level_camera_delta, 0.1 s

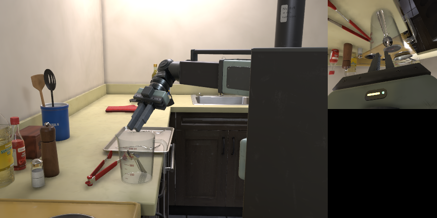R -94 240 941, -44 65 -62, 84 5 -54, 16. Camera 410, 0 19 98, 100 0 0

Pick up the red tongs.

R485473510503494528508
